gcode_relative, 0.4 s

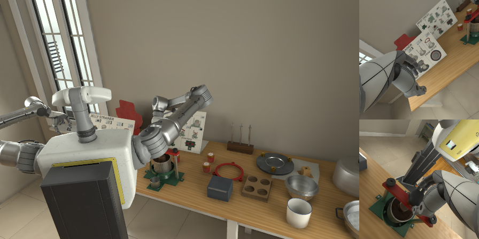R 514 -250 251, 0 -1 -100, -93 36 0, 45, tips 14 20 134, 26 82 135, 7 81 135, -11 46 60. L 605 311 342, 0 0 -100, -78 63 0, 42, tips 14 -22 134, 25 -80 135, 7 -80 135, -11 -43 71. Base. Camera -785 -282 995, 90 -7 -43, -10 -99 -6

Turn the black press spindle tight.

T1 G91 G1 X0.0 Y-0.8 Z-1.2 A-0.2 B-0.1 C-48.2 S30.6
T1 M100 (thumb) -0.1 -1.4 0.1
T1 M100 (index) -0.3 1.2 0.9
T1 M100 (middle) 0.0 1.0 0.1
T2 G91 G1 X-0.2 Y-0.7 Z0.3 A0.0 B0.0 C0.0 S42.0
